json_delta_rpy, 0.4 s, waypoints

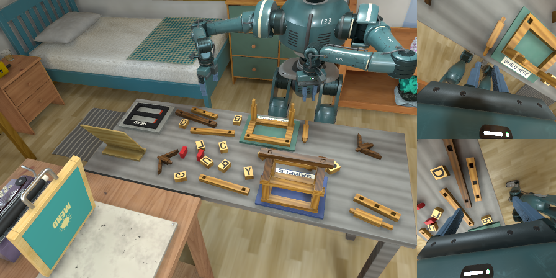R 351 -393 162, 0 0 -100, -100 8 0, 110. L 322 54 152, 9 4 -99, 37 -93 0, 26. Base. Camera 1416 146 1001, -62 -35 -70, -38 92 -12

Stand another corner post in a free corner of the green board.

{"right": {"position": {"x": -0.1, "y": -0.1, "z": 0.6}}, "left": {"position": {"x": 7.3, "y": 6.3, "z": -103.0}, "rotation": {"roll": 3.5, "pitch": -8.5, "yaw": -16.3}}}
